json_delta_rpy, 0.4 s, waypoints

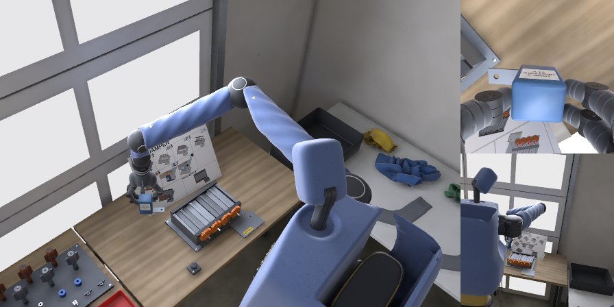R 838 -63 164, 1 0 -100, 73 69 1, 50, tips 0 -36 176, 15 36 178, -15 36 178. Base. Camera -164 689 1736, 42 -55 -72, -76 -64 5

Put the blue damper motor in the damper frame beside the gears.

{"arm": {"position": {"x": -65.9, "y": -48.2, "z": 40.5}, "rotation": {"roll": 0.0, "pitch": 0.4, "yaw": 7.8}, "grip": 0.23, "thumb": {"thumb_x": 0.0, "thumb_y": 29.3, "thumb_z": -10.3}, "index": {"index_x": 0.0, "index_y": -24.8, "index_z": -7.0}, "middle": {"middle_x": 0.0, "middle_y": -23.8, "middle_z": -6.9}}}
